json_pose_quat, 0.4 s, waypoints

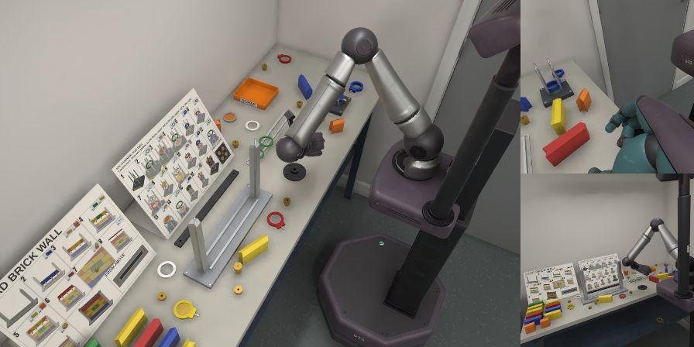R 420 43 142, 49 -50 -71, -72 -69 -1, 32, tips 15 14 124, 15 79 125, 6 44 75, -10 40 66, -21 39 60. Base. Camera 1 1083 1258, 32 -56 -76, -86 -50 0
{"arm": {"position": [0.420, 0.043, 0.142], "rotation": [0.146, 0.851, -0.364, 0.351], "gripper": 0.032, "thumb": [0.015, 0.014, 0.124], "index": [0.015, 0.079, 0.125], "middle": [0.006, 0.044, 0.075], "ring": [-0.010, 0.040, 0.066], "little": [-0.021, 0.039, 0.060]}, "base": [0.000, 0.000, 0.000]}

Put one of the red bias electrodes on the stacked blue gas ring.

{"arm": {"position": [0.398, 0.211, 0.120], "rotation": [0.115, 0.882, -0.277, 0.364], "ring": [-0.010, 0.040, 0.067]}}
